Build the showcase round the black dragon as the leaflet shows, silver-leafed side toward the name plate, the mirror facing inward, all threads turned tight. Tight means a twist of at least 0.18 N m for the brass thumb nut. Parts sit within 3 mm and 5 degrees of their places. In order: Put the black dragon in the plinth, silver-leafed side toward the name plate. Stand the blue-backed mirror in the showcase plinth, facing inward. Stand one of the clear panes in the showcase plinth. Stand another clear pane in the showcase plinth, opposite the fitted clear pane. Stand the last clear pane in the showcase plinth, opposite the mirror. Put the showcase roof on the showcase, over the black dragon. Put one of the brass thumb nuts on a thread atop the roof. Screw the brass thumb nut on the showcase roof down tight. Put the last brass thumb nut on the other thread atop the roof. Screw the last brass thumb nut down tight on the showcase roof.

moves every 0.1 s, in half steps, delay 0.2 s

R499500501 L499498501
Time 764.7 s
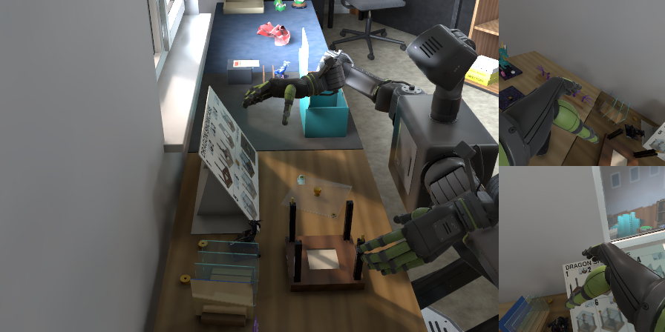C533 R508658554450548428414465537096t515488623i521606624m504606625r487607622l472604602e567666651 L556656426442561554568499574096t515512623i521394624m504394625r487393622l472396602e632695403

hold
Li501500500r500511501l500502501
Li502500500m501500500r500542494l502524507
Li502500500m502500500r502563467l506554496
Lr503549448l507560468
Lr502522458l505537455
Ll501510466
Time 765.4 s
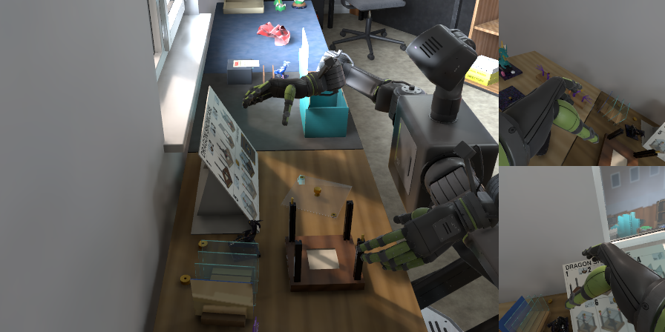C533 R508658554450548428414465537096t515488623i521606624m504606625r487607622l472604602e567666651 L556656426442561554568499574096t515512623i523395624m505394625r489451601l476439605e632695403

Ll500500486
Lr500500498l500498495
R500494503 L499496501r500500498l500499497
R500486503e500486500 L500486503r500500498l501500498e500486500
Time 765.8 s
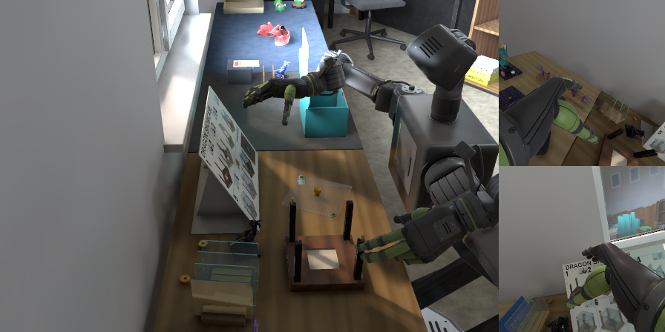C533 R508658554450548428414465537096t515488623i521606624m504606625r487607622l472604602e567666651 L556656426442561554568499574096t515512623i523394624m506394625r490461571l478462563e632695403

R499474501e500472500 L500472503r500500498e501474501
R499462501e500462500 L499460501e501462501
R499454501e499456499 L499452501e497454497
R499450501e499456499 L499448501r500499499e494452495
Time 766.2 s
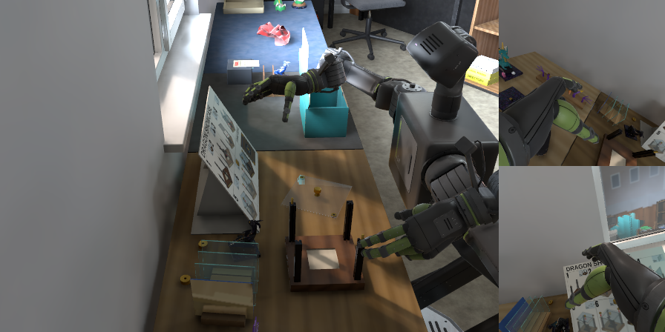C533 R508654554449548428414465537096t515488623i521606624m504606625r487607622l472604602e567663651 L557652426442561554568499574096t515512623i523394624m506394625r490461568l479461560e632692403

R499454501e499458499 L499454501e494456497
R500458503e500460500 L499458501r500499499e500460500
R500460503e501460501 L500458503e501460501
R500460503e500458500 L500458503e501460501
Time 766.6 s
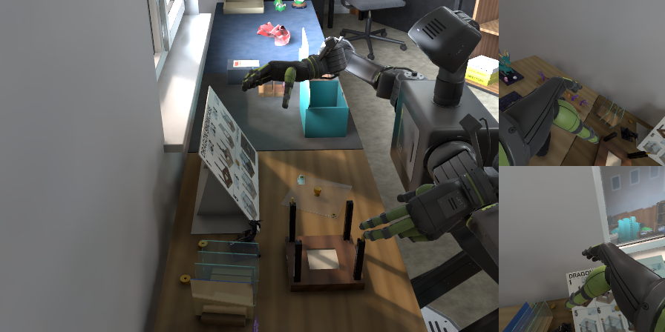C533 R508643554450548428414465537096t515488623i521606624m504606625r487607622l472604602e567651650 L556641426442561554568499574096t515512623i523394624m506394625r490460567l479461560e631680402

R499456501e500456500 L500456503e500458500
R499456501e500458500 L499456501e500458500
R501456501e500458500 L499456501e500458500
R501458501e500458500 L500456503e501458501
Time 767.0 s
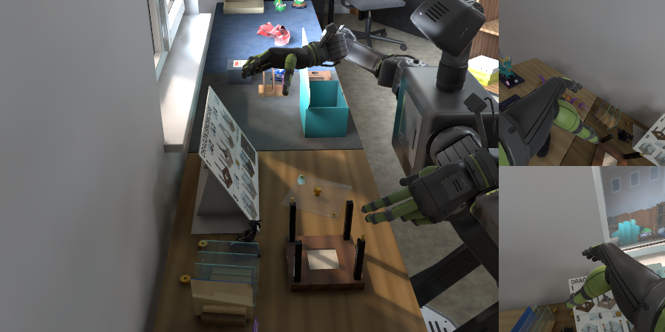C533 R508635554450548428414465537096t515488623i521606624m504606625r487607622l472604602e567644650 L556633426442561554568499574096t515512623i523394624m506394625r490460567l479461560e631673402

R500458503e500458500 L501456501e501458501
R500456503e500458500 L501456501e501458501
R500462503e501460501 L500462503e506464503
R499476501e501468501 L500474503e509474505
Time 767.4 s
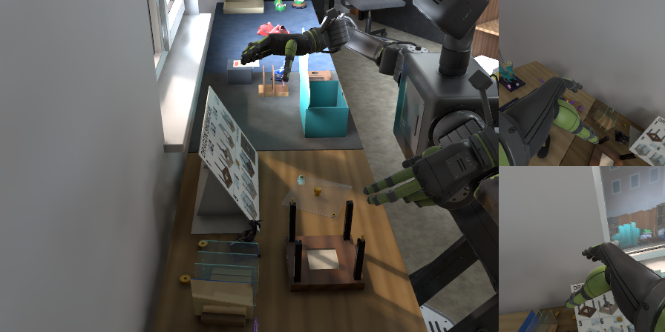C533 R508625554450548428414465537096t515488623i521606624m504606625r487607622l472604602e567635650 L556623426442561554568499574096t515512623i523394624m506394625r490460567l479461560e631663402

R501490501
R501496501 L501496501
hold
hold
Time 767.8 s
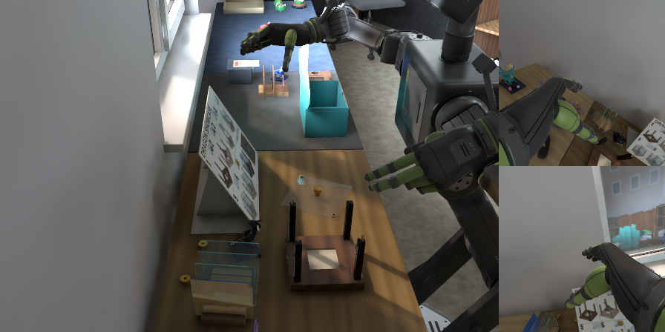C533 R508620554450548428414465537096t515488623i521606624m504606625r487607622l472604602e567628651 L556618426442561554568499574096t515512623i523394624m506394625r490460567l479461560e632657403

hold
L486512509497508503500t500497501i500503501m500503500
L469528518495516509500t500495502i500505502r500500499l500500499
L458542524493524513500t500485504i500510503m500508501r500500497l500500498
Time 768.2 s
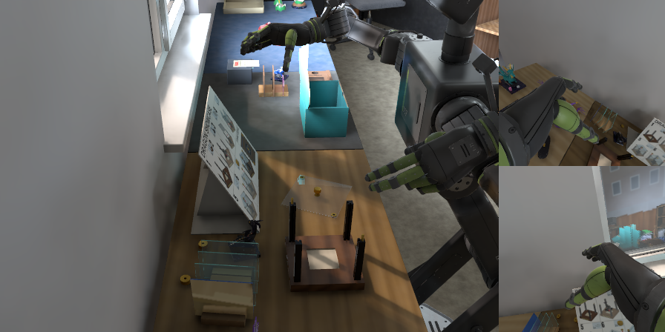C533 R508620554450548428414465537096t515488623i521606624m504606625r487607622l472604602e567629651 L556618426442561554568499574096t515512623i523394624m506394625r490460567l479461560e632657403

L450552527492530514500t500494501i500504501m500504500r500500499l500499500
L446556529491530516500t500503499i500498499m501500500r500500501l500500501
L444556530491530516500l500500501
L446554531491532516500m500498500e503522514
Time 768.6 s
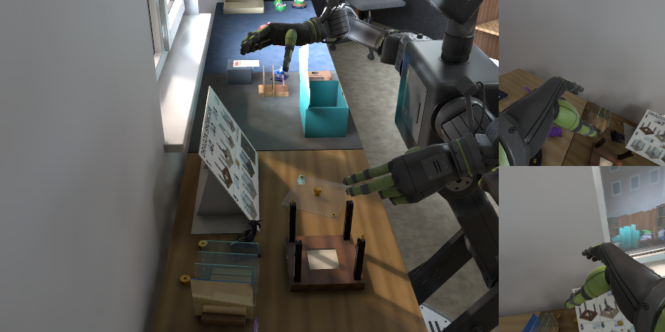C533 R508620554450548428414465537096t515488623i521606624m504606625r487607622l472604602e567629651 L548627430447560560579508561084t515501626i523403627m506401626r490460565l479461559e635665406

L444556530492532517500e497514509
L444556530491530516500
L446554531491530516500
L452550537488530513500
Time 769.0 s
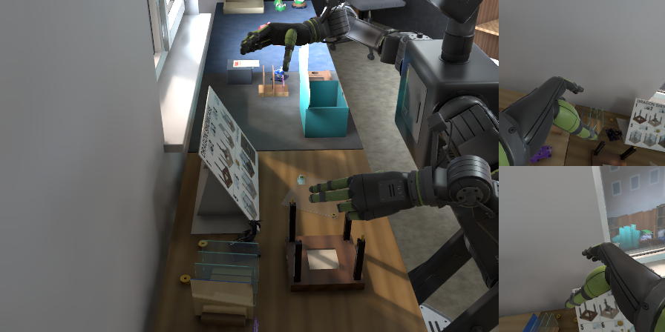C533 R508620554450548428414465537096t515488623i521606624m504606625r487607622l472604602e567628651 L536640437456559568589522539093t515508624i523403627m506398626r490460566l479461560e635670409

L456548541485530510500
L463544545482530508500
L468540549479528508500
L470536552479526508500
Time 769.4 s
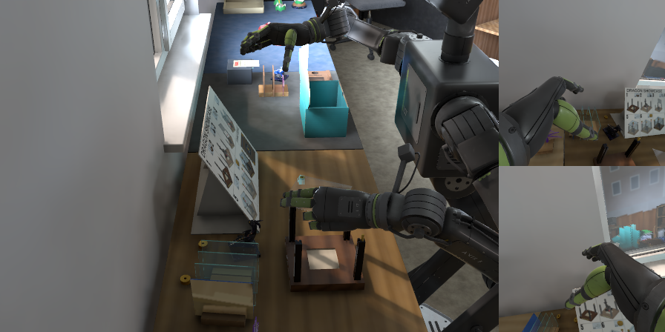C533 R507620554450548428414465537096t515488623i521606624m504606625r487607622l472604602e567628651 L524654446469563571594533512093t515509624i523403627m506398626r490460566l479461560e627669406

L472536553480528506500e455456475
L473536552479528505500
L473536552479528505500
L476532546483524506500
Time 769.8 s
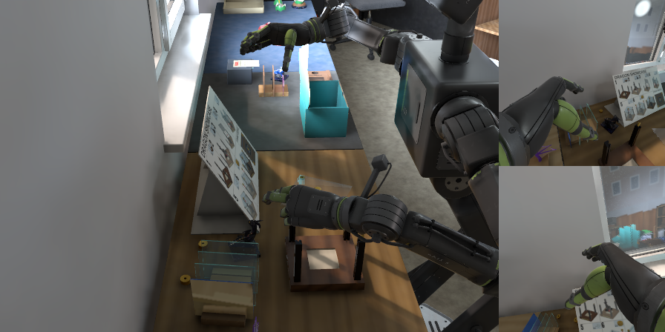C533 R507620554450548428414465537096t515488623i521606624m504606625r487607622l472604602e567628651 L517663457481573566592537486093t515509624i523403627m506398626r490460566l479461560e617660401

L481526537486518506500e452460490
L484522534487518505500e449494502
L480526539485520505500e442538515
L477530545482524505500
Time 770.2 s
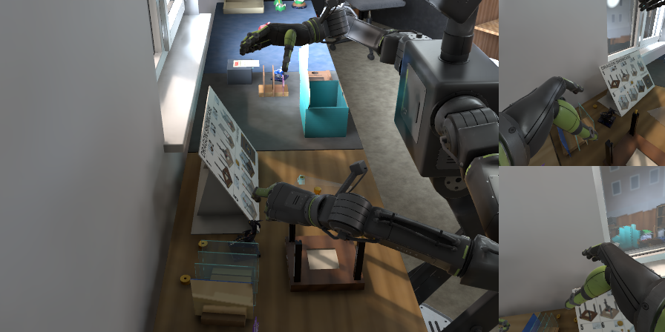C533 R507620554450548428414465537096t515488623i521606624m504606625r487607622l472604602e567628651 L513670465488580559587537467093t515509624i523403627m506398626r490460566l479461560e608652398

L475534550480526506500
L472536553479528508500
L473536555479528508500
L473536555479528508500
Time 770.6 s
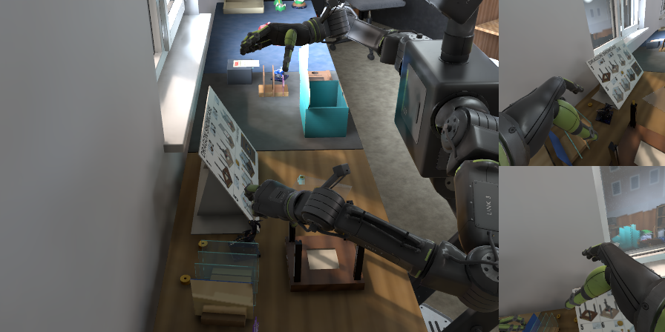C533 R507620554450548428414465537096t515488623i521606624m504606625r487607622l472604602e567628651 L508678473495587550578535448093t515509624i523403627m506398626r490460566l479461560e594662403

L475536553478528506500
L475536553478528506500
L475538553480528506500
L475538553480526506500
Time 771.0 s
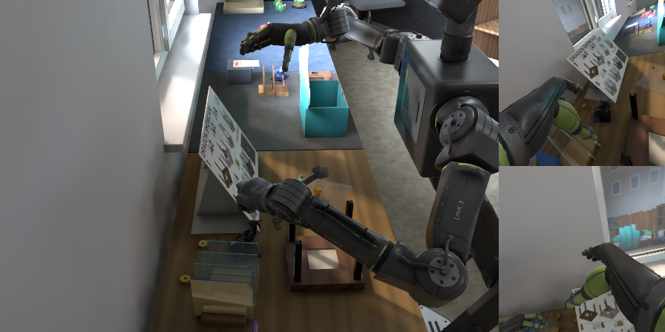C533 R507620554450548428414465537096t515488623i521606624m504606625r487607622l472604602e567628651 L502687484500594535563527427093t515509624i523403627m506398626r490460566l479461560e577670413

L475538553479528508500
L475538553479528508500
L475540553479528508500
L475538550479526508500
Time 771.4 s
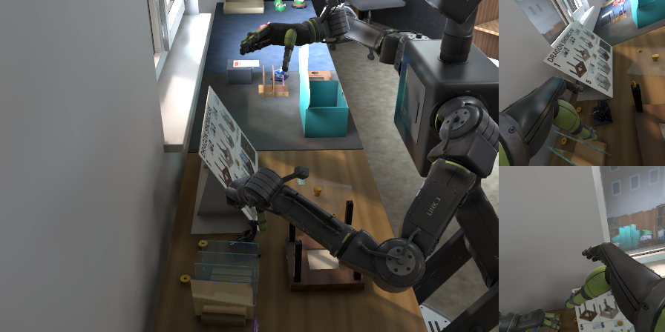C533 R507620554450548428414465537096t515488623i521606624m504606625r487607622l472604602e567628651 L495696495503598520545517412093t515509624i523403627m506398626r490460566l479461560e564673425

L479534543482524505500
L484530534486518503500
L492520523492512503500
hold
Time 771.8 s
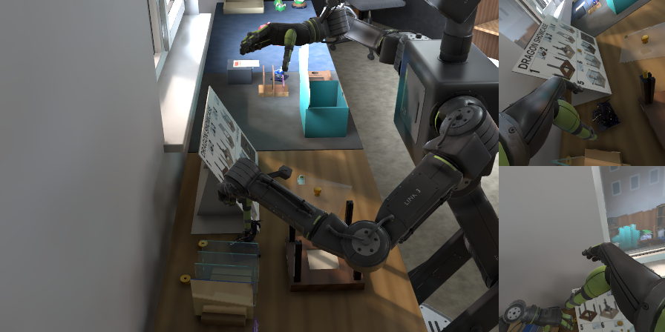C533 R507620554450548428414465537096t515488623i521606624m504606625r487607622l472604602e567628651 L489705505501600504525503403093t515509624i523403627m506398626r490460566l479461560e552673438

hold
L501498499
hold
L503504491499494501500
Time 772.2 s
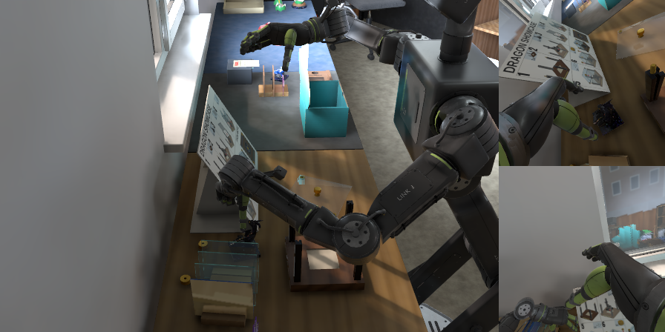C533 R507620554450548428414465537096t515488623i521606624m504606625r487607622l472604602e567628651 L488708508500600500520500402093t515509624i523403627m506398626r490460566l479461560e550672442

L504512481499488501500
L505530480501486501500
L505552486501490501500
L504568493
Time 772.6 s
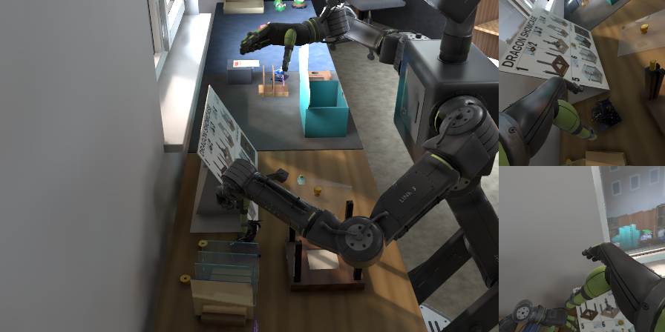C533 R507620554450548428414465537096t515488623i521606624m504606625r487607622l472604602e567628651 L488711505500600499526500403093t515509624i523403627m506398626r490460566l479461560e552673441

L500572497500498500500
L500564500
L501550501
L503532500
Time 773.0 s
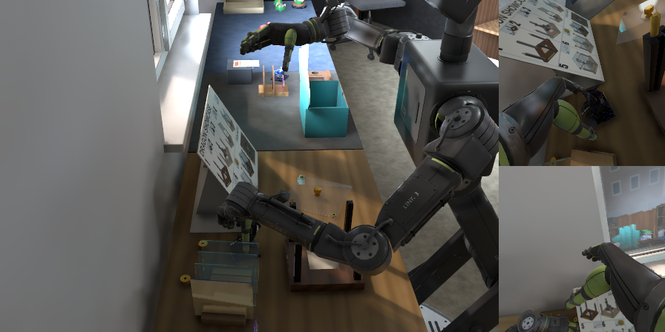C533 R507620554450548428414465537096t515488623i521606624m504606625r487607622l472604602e567628651 L489726504500600500529500404093t515509624i523403627m506398626r490460566l479461560e556679441

hold
L503500500
hold
hold
